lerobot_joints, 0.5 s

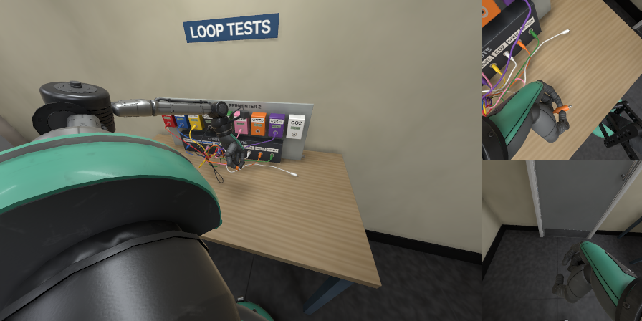R joints 101 99 -106 129 -132 72 -56, 421 -415 173, 37 27 -89, 26 -95 -18, 11, tips 18 29 107, 18 65 108, 7 44 74, -10 40 66, -22 39 59. L joints 41 101 -54 100 117 -71 19, 323 437 155, -52 -51 -68, -74 -12 66, 1, tips 18 -35 106, 19 -57 107, 6 -45 62, -10 -43 56, -22 -42 51. Torso joints 294. Base. Head 52 37. Camera 87 69 560, 45 63 -64, 78 -62 -6
{"right_j1.pos": 100.5, "right_j2.pos": 98.9, "right_j3.pos": -106.4, "right_j4.pos": 129.3, "right_j5.pos": -131.5, "right_j6.pos": 72.3, "right_j7.pos": -55.8, "right_grip.pos": 11, "right_thumb_x.pos": 18.0, "right_thumb_y.pos": 28.7, "right_thumb_z.pos": 106.8, "right_index_x.pos": 17.5, "right_index_y.pos": 64.8, "right_index_z.pos": 108.0, "right_middle_x.pos": 6.7, "right_middle_y.pos": 43.9, "right_middle_z.pos": 73.7, "right_ring_x.pos": -9.6, "right_ring_y.pos": 40.4, "right_ring_z.pos": 66.0, "right_little_x.pos": -21.6, "right_little_y.pos": 39.3, "right_little_z.pos": 59.1, "left_j1.pos": 41.1, "left_j2.pos": 100.7, "left_j3.pos": -54.1, "left_j4.pos": 99.5, "left_j5.pos": 116.9, "left_j6.pos": -71.3, "left_j7.pos": 19.4, "left_grip.pos": 1, "left_thumb_x.pos": 17.6, "left_thumb_y.pos": -34.8, "left_thumb_z.pos": 106.1, "left_index_x.pos": 18.5, "left_index_y.pos": -56.6, "left_index_z.pos": 107.2, "left_middle_x.pos": 6.4, "left_middle_y.pos": -45.4, "left_middle_z.pos": 62.3, "left_ring_x.pos": -9.9, "left_ring_y.pos": -43.2, "left_ring_z.pos": 55.8, "left_little_x.pos": -21.9, "left_little_y.pos": -42.1, "left_little_z.pos": 50.8, "t1.pos": 294.1, "forward.pos": 0.0, "left.pos": 0.0, "turn_left.pos": 0.0, "pan.pos": 51.6, "tilt.pos": 36.9}

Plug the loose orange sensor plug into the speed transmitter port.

{"right_j1.pos": 100.5, "right_j2.pos": 98.9, "right_j3.pos": -106.5, "right_j4.pos": 129.3, "right_j5.pos": -131.5, "right_j6.pos": 72.2, "right_j7.pos": -55.8, "right_grip.pos": 11, "right_thumb_x.pos": 18.4, "right_thumb_y.pos": 28.7, "right_thumb_z.pos": 106.8, "right_index_x.pos": 17.6, "right_index_y.pos": 64.3, "right_index_z.pos": 107.9, "right_middle_x.pos": 6.7, "right_middle_y.pos": 43.8, "right_middle_z.pos": 73.3, "right_ring_x.pos": -9.6, "right_ring_y.pos": 40.3, "right_ring_z.pos": 65.8, "right_little_x.pos": -21.4, "right_little_y.pos": 39.3, "right_little_z.pos": 59.1, "left_j1.pos": 41.2, "left_j2.pos": 93.5, "left_j3.pos": -49.1, "left_j4.pos": 95.1, "left_j5.pos": 114.7, "left_j6.pos": -76.4, "left_j7.pos": 44.2, "left_grip.pos": 0, "left_thumb_x.pos": 19.0, "left_thumb_y.pos": -41.9, "left_thumb_z.pos": 102.8, "left_index_x.pos": 19.6, "left_index_y.pos": -49.5, "left_index_z.pos": 103.1, "left_middle_x.pos": 6.5, "left_middle_y.pos": -44.6, "left_middle_z.pos": 62.8, "left_ring_x.pos": -10.0, "left_ring_y.pos": -43.5, "left_ring_z.pos": 55.6, "left_little_x.pos": -21.2, "left_little_y.pos": -41.3, "left_little_z.pos": 51.6, "t1.pos": 294.2, "forward.pos": 0.0, "left.pos": -0.1, "turn_left.pos": 0.0, "pan.pos": 51.5, "tilt.pos": 36.9}
